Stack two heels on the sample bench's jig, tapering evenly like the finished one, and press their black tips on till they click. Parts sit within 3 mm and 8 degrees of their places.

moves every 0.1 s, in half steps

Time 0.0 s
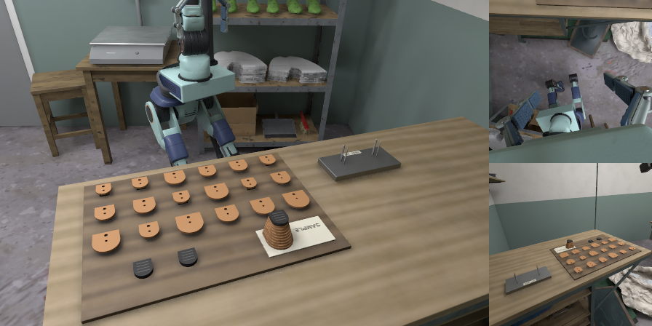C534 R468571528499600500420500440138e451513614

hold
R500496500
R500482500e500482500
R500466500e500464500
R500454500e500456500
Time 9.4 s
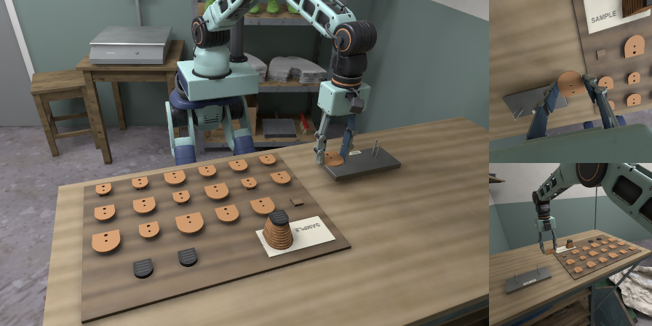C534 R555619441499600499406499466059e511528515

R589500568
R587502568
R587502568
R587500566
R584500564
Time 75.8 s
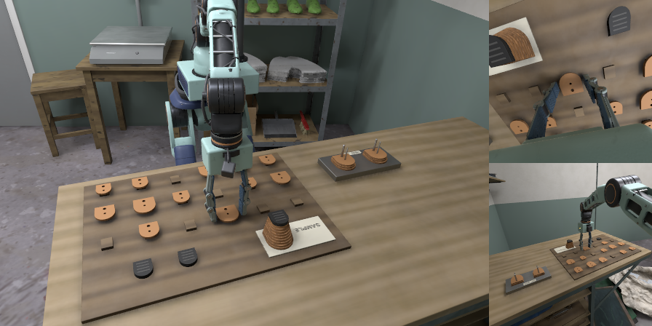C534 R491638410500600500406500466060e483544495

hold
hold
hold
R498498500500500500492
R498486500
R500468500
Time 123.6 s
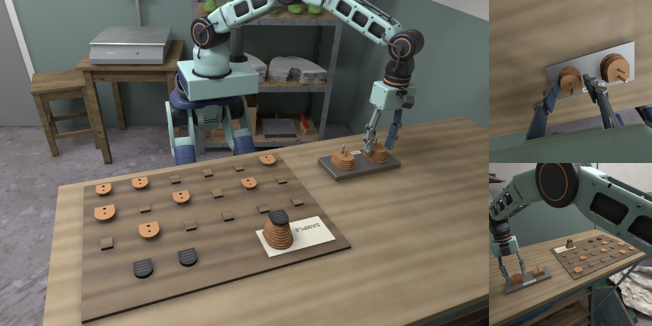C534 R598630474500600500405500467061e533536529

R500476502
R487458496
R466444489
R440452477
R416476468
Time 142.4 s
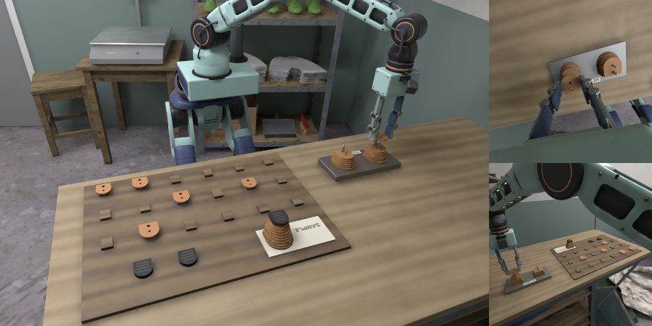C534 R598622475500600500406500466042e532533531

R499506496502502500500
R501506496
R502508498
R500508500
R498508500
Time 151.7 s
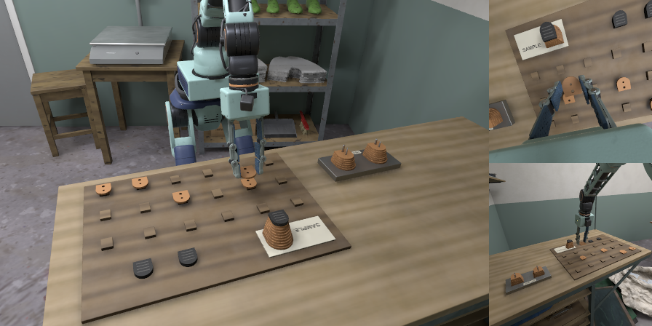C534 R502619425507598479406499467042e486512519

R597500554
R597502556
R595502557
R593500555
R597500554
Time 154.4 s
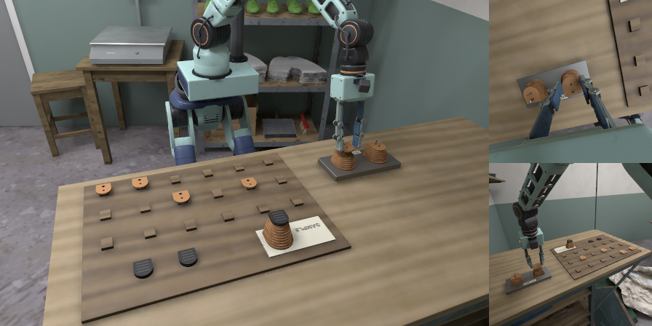C534 R572624465506598479406499467042e517512538

R500502500
hold
hold
R500506500
R498512500
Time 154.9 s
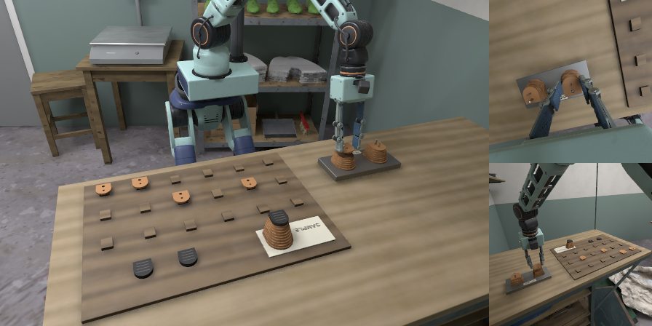C534 R572625465506598479406499467042e517513538

R498516500
R498516500
R498512500
R498510500
R498506500
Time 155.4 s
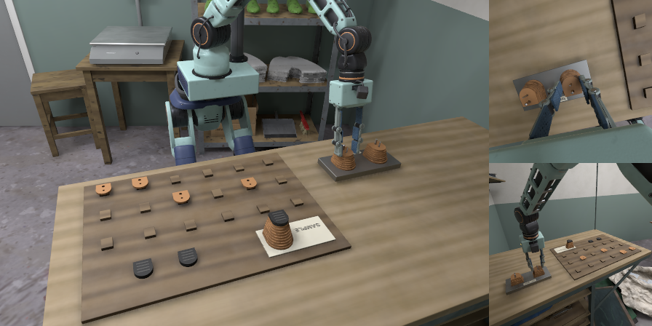C534 R572628465507598479406499467042e518514537

hold
hold
R498502500500500502513
hold
hold
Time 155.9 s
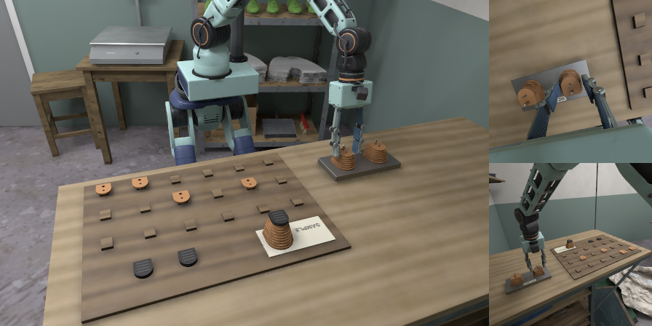C534 R571629465506598479406499467055e518514537

R502498500
R502496500
R500486500
R496470499
R472458490
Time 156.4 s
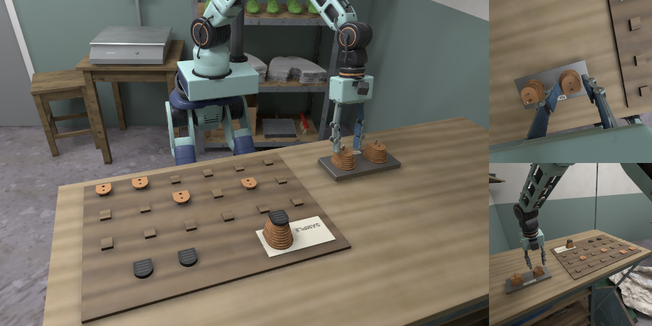C534 R571624465506598479406498467055e517513538

R446454480
R421470469504502499500
R406490463506502501500
R399502462507500503500
R399500462507500503500
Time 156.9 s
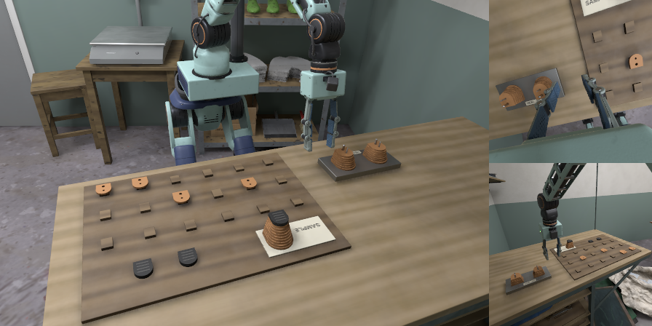C534 R547619456505598483406499467055e506507535

R399498462507500503500
R397498461507500503500
R397500461
R399500462504500501500
R399500462507500503500
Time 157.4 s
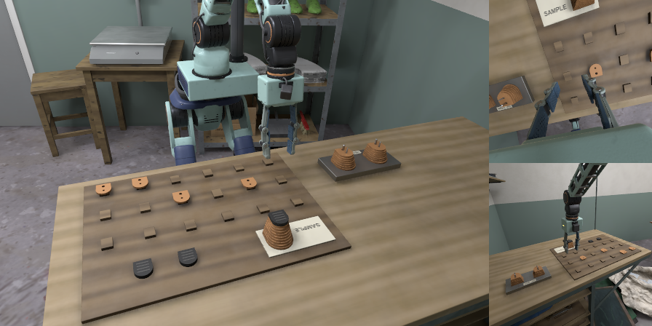C534 R519619446504599488406500467055e494507529

R399500460507500503500
R399500460507500503500
R397498461505502503500e474514472
R399498462505502503500
R399500462505500503500
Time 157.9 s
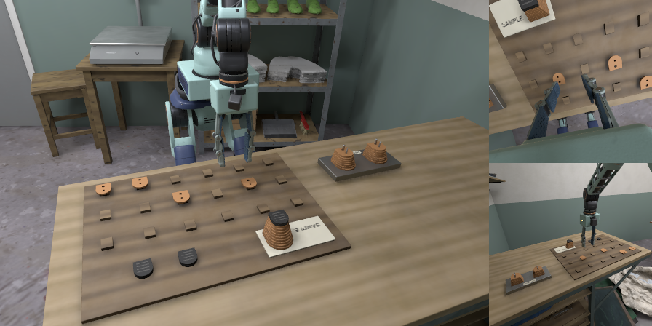C534 R491618436501600494405499468055e485510521

R399502462507500503500
R399504462
R404516464504500501500
R410528467505500503500
R431544474
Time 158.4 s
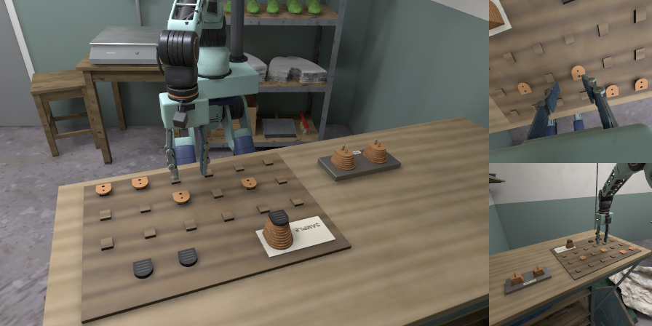C534 R466623426500600500405500468055e475519509

R457550484502500502500
R478542491
R493528495
R500512500
R500504500
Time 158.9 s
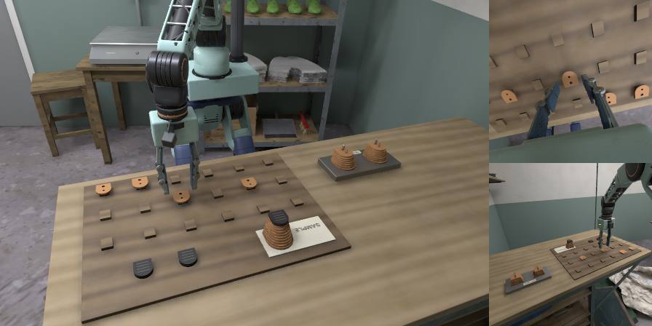C534 R461631425499600501405499468055e472525505

hold
hold
hold
R502514500498498500500
R504526497498496498500
R504532497
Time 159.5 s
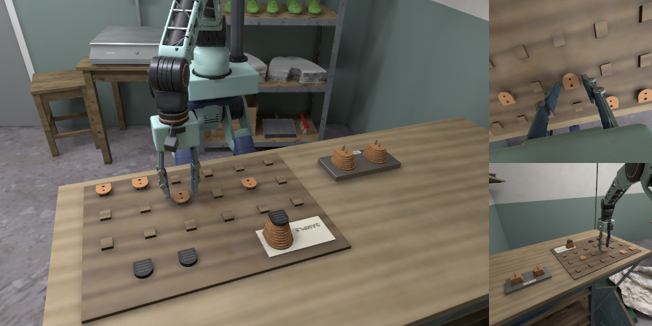C534 R462635424500600499406500466055e472526504

R500526498
R500516500
R500508500
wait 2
R500500500
hold
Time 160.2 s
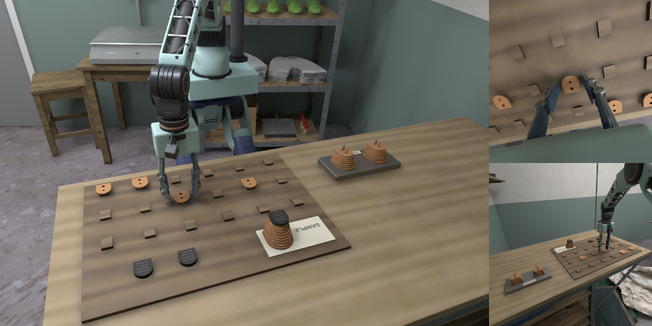C534 R462638424500600499406500466055e472528503

R500500500500500500476
hold
hold
hold
hold
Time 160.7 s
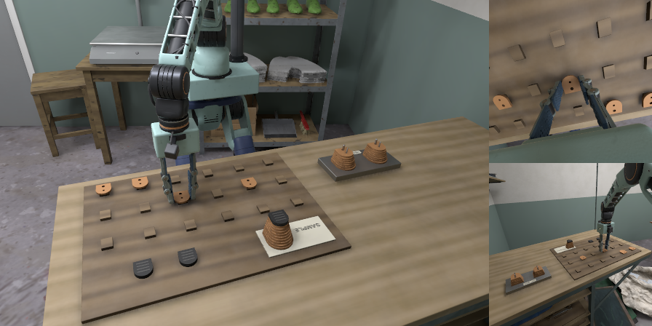C534 R462638424500600499406500466040e472528503

hold
R500498500
R500484500
R500466502
R509438503
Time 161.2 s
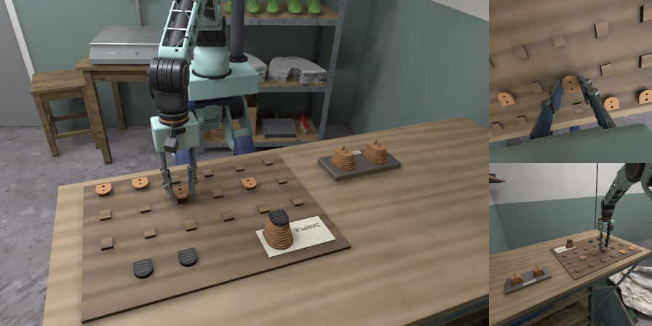C534 R462633424500600499406500466039e472526504

R522420509
R552428521
R579450531
R596474536
R603492539
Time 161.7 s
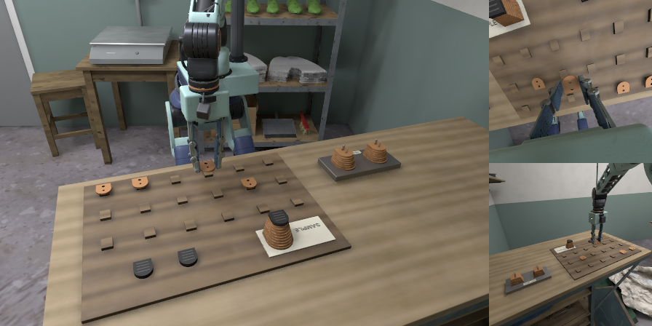C534 R481619431499600499406499466039e479516513

R605502539502500500500
R605502539
R603500539
R603500539
R603500539
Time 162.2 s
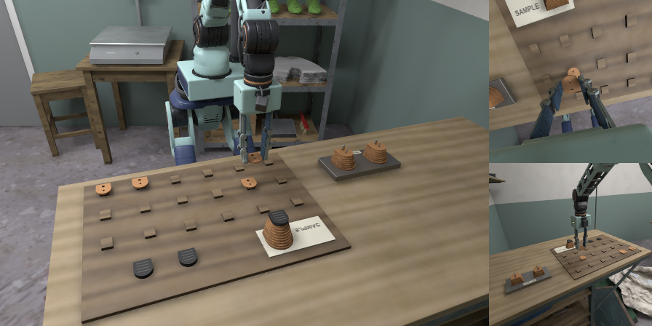C534 R509619442499600499406499466039e490512520

R605502541502500498500
R607500541
R605500539
R605500539
R603502539
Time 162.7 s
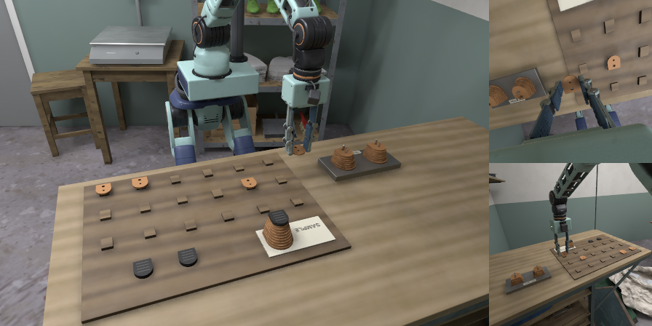C534 R535619451500600500406500466039e502512525

R605502541e551514517
R605500541
R605500539
R603500537
R605500541502500500500
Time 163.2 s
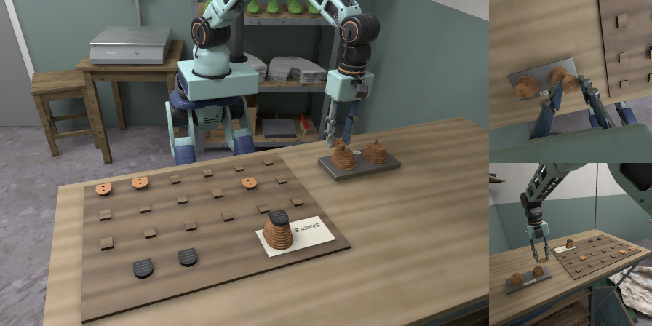C534 R567619463500600500406500466039e515518529

R605500541
R603502539
R599502538
R588504533
R571506526
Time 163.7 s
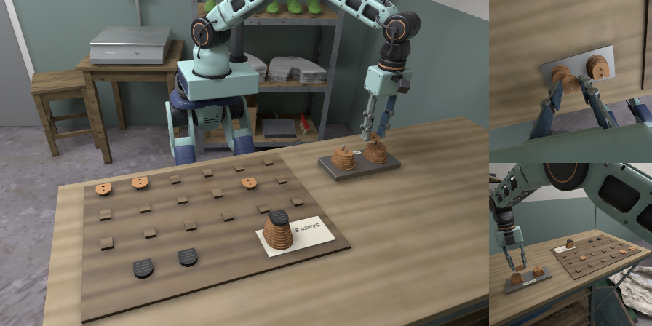C534 R593620473499600500406499466039e529529530

R545510518
R524514509
R510510502
hold
R500500500
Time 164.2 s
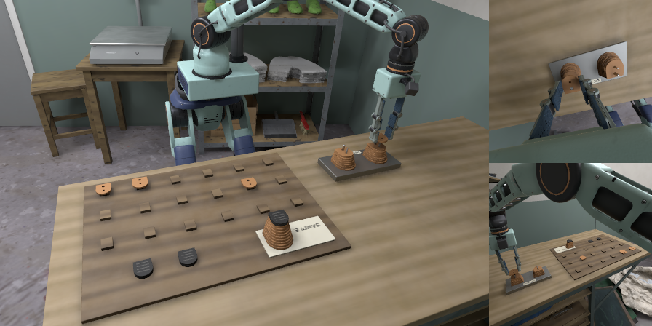C534 R598622475500600500406500466039e533533531

hold
R500500500
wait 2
R500502500500502500500
R498504500
R498506500500502502500
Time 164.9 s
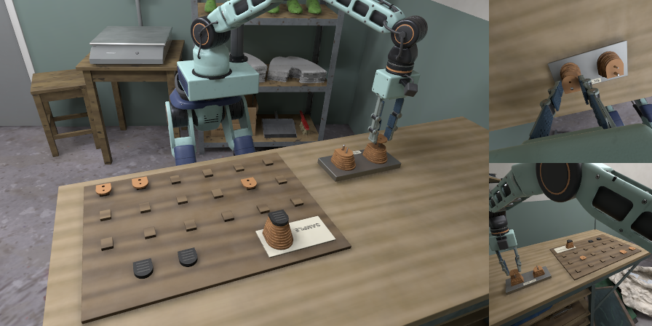C534 R598623475500600500406500467039e532533531

R500508500
R500510500
R500508500
R500506500
R500502500
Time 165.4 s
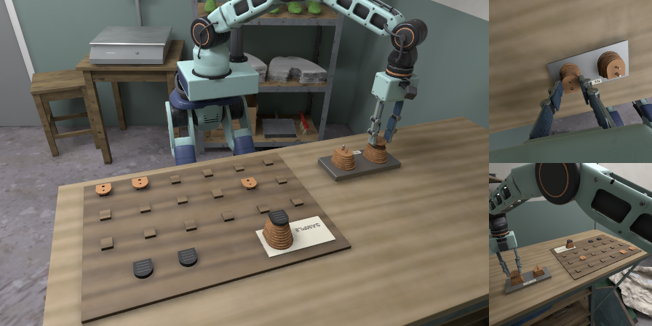C534 R598625475499600500405499468039e533534530

hold
hold
R500506500
R500514500
R500516500
R500512500
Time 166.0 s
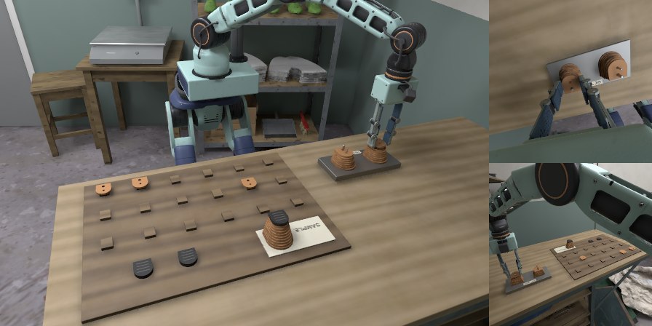C534 R598626475499600500405499468039e533535530

R500506500
hold
hold
R500500500500500500516
hold
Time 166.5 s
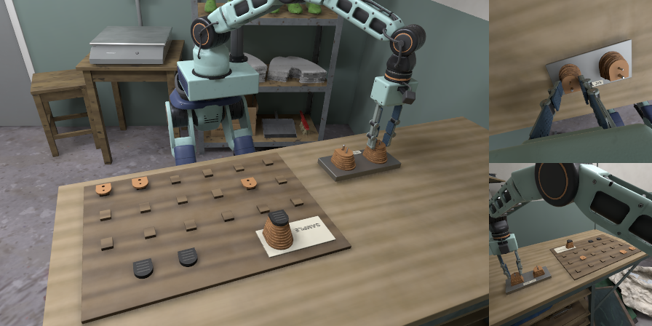C534 R598628475499600500405499468042e533535530

hold
hold
R500498500
R498484500
R491470497
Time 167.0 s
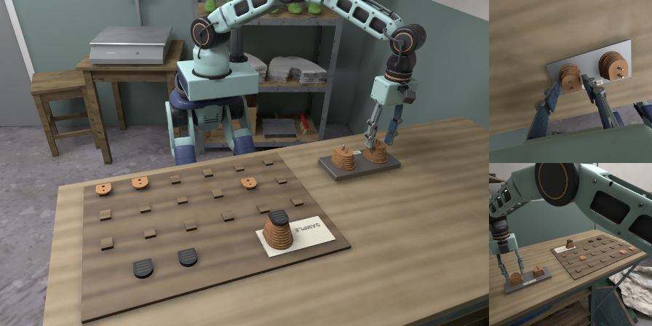C534 R598627475499600500405499468056e533535530

R464462491
R435466485500500500500
R412478481
R397492477
R393500475
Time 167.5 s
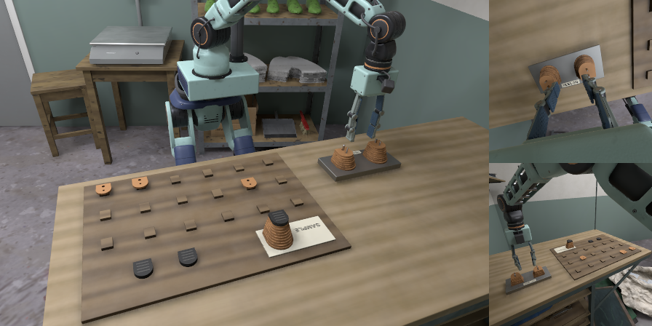C534 R579620471500600500405500468056e522521531

R395500475
R395500475
R393500475
R393500475
R395500475
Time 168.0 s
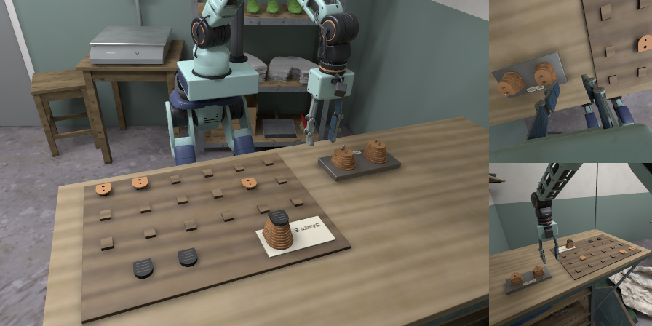C534 R550620464500600500405500467056e507511531

R393500473500498500500
R395500475
R395500475
R395500475
R393500475498500502500
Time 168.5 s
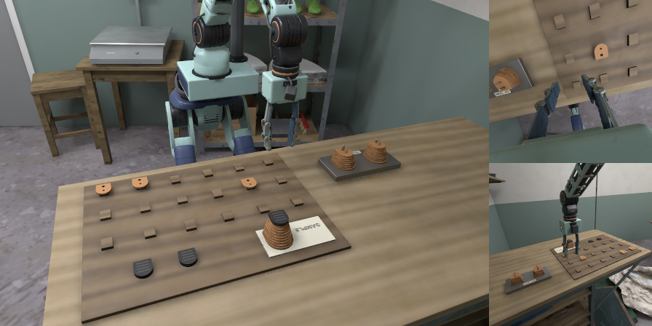C534 R521620457500600500406500466056e495506530

R391500476
R393498475
R397500475
R395500475
R393500475e469504484
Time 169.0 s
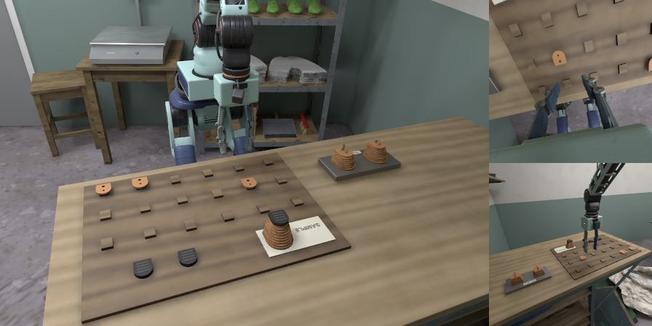C534 R492619451500600500406500466056e484505527

R391500474e469508482
R395500475
R393500475
R395500475
R393502473
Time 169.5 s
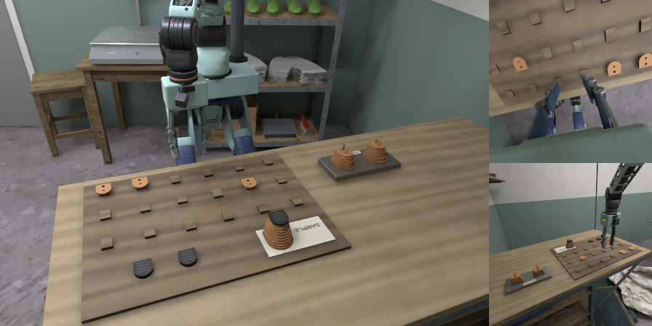C534 R462619444500600500406500466056e474508522

R391504474
R397514477
R406526478
R427540483
R452548489498500500500
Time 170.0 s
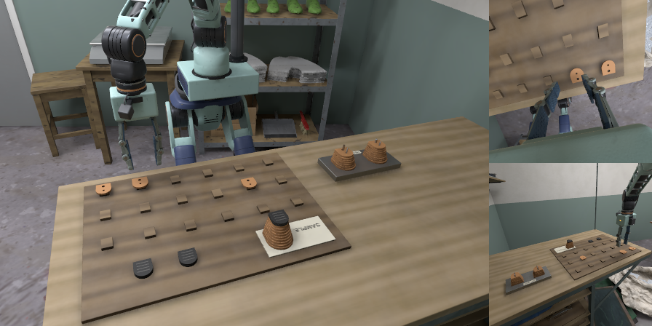C534 R436625439500600500406500466056e462516513

R477542493
R493528497
R500514500
R500506500
hold
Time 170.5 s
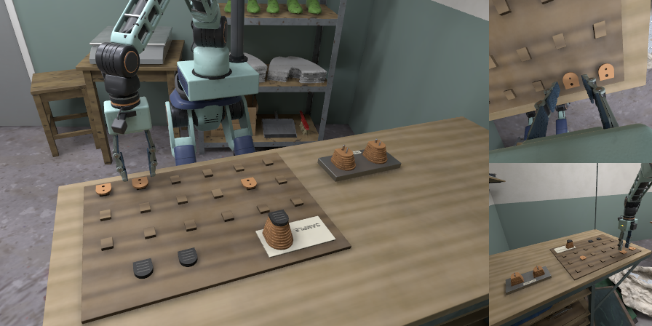C534 R433632438500600500406500466056e460519511

hold
hold
R500510500
R498524500500498502500
R498528500
R500524500500500500500
